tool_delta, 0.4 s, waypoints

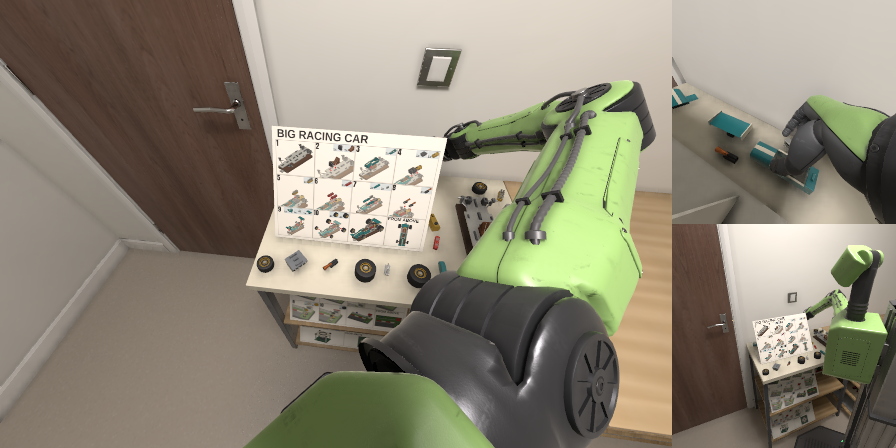R 220 524 628, -42 91 -3, -7 0 100, 27, tips 15 18 125, 15 76 125, 6 44 74, -10 40 66. Base. Head -38 52. Camera 598, 0 79 61, 100 0 0

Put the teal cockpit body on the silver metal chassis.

R476501550t500500500i500500500m500500500r500500500 B500500500
